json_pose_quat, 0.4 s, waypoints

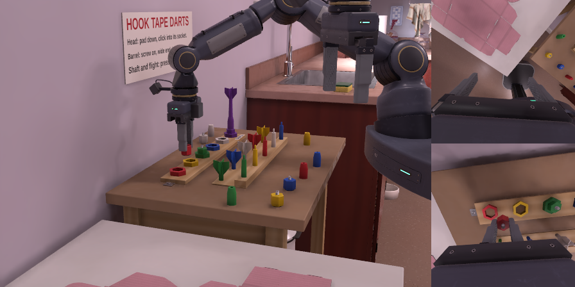R 630 -239 922, -1 0 -100, -53 -85 1, 25. L 431 270 1139, 0 0 -100, 0 -100 0, 110. Camera 781 1034 1266, -17 -95 -26, -98 18 0
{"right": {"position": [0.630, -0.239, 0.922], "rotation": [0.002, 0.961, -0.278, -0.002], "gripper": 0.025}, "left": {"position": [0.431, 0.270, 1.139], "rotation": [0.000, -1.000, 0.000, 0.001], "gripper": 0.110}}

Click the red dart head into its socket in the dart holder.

{"right": {"position": [0.655, -0.213, 0.921], "rotation": [-0.002, 0.964, -0.267, -0.002], "gripper": 0.000}}
